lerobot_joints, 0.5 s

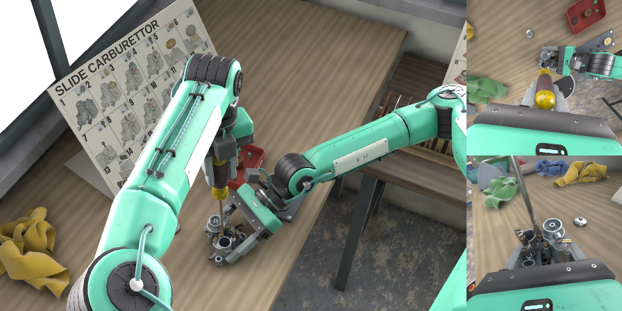R joints 65 52 -83 114 -91 24 -20, 561 -60 20, 29 84 -46, 94 -33 0, 75. L joints 118 6 -99 79 122 -94 41, 554 -59 251, -8 5 -100, -50 -87 0, 31. Torso joints 505. Base. Camera 139 433 1053, 40 -51 -76, -79 -61 -1
{"right_j1.pos": 65.4, "right_j2.pos": 51.7, "right_j3.pos": -82.9, "right_j4.pos": 114.5, "right_j5.pos": -91.3, "right_j6.pos": 23.9, "right_j7.pos": -19.9, "right_grip.pos": 68, "left_j1.pos": 118.2, "left_j2.pos": 6.4, "left_j3.pos": -99.4, "left_j4.pos": 79.0, "left_j5.pos": 121.8, "left_j6.pos": -93.8, "left_j7.pos": 40.6, "left_grip.pos": 28, "t1.pos": 505.1, "forward.pos": 0.0, "left.pos": 0.0, "turn_left.pos": 0.0}

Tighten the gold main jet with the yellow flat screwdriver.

{"right_j1.pos": 65.4, "right_j2.pos": 51.7, "right_j3.pos": -82.9, "right_j4.pos": 114.5, "right_j5.pos": -91.3, "right_j6.pos": 24.0, "right_j7.pos": -19.9, "right_grip.pos": 59, "left_j1.pos": 118.4, "left_j2.pos": 6.9, "left_j3.pos": -99.9, "left_j4.pos": 79.6, "left_j5.pos": 122.1, "left_j6.pos": -93.2, "left_j7.pos": 45.9, "left_grip.pos": 0, "t1.pos": 505.0, "forward.pos": -0.1, "left.pos": 0.2, "turn_left.pos": 0.0}
